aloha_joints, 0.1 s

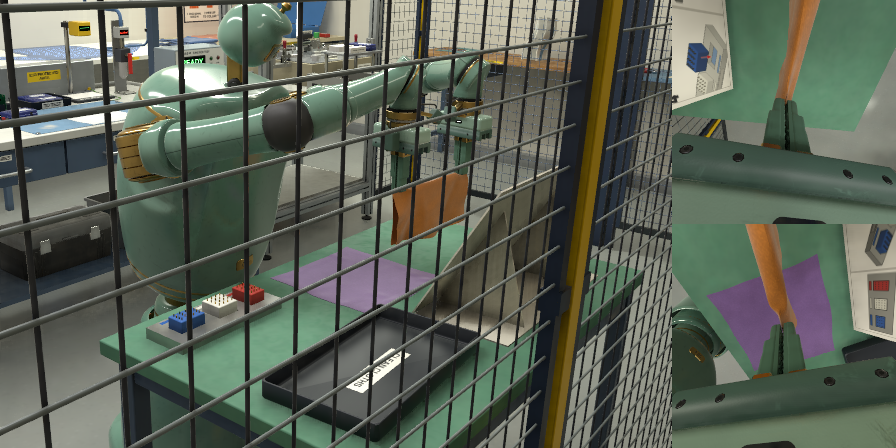R joints 122 -1 -83 76 147 -124 45, 502 65 188, 1 -1 -100, 98 -22 1, 3. L joints 130 49 -96 95 149 -124 -13, 547 272 187, 0 0 -100, -98 22 0, 2. Torso joints 178. Base. Camera 1190 -1294 615, -49 81 -32, 85 53 3
[2.262, 0.853, -1.684, 1.661, 2.600, -2.161, -0.220, 0.02, 2.133, -0.018, -1.456, 1.333, 2.559, -2.164, 0.790, 0.02, 0.178, 0.000, 0.000, 0.000]

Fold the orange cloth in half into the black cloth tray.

[2.262, 0.854, -1.684, 1.661, 2.599, -2.162, -0.220, 0.03, 2.134, -0.019, -1.458, 1.331, 2.560, -2.165, 0.790, 0.04, 0.178, 0.016, -0.031, -0.030]
